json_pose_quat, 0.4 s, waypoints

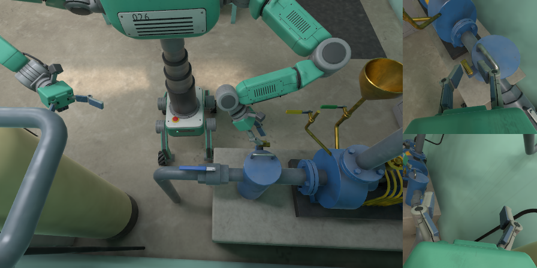R 480 -209 1053, 65 76 -7, 72 -58 38, 116. L 444 341 802, 38 61 -69, 89 -45 9, 32. Base. Camera 807 138 1553, -46 -3 -89, 2 100 -4
{"right": {"position": [0.480, -0.209, 1.053], "rotation": [0.159, -0.591, -0.431, -0.663], "gripper": 0.116}, "left": {"position": [0.444, 0.341, 0.802], "rotation": [0.167, -0.774, -0.499, -0.354], "gripper": 0.032}, "base": [0.000, 0.000, 0.000]}

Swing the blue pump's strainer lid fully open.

{"right": {"rotation": [0.159, -0.592, -0.431, -0.662]}, "left": {"position": [0.447, 0.345, 0.807], "rotation": [0.147, -0.839, -0.373, -0.367], "gripper": 0.001}}
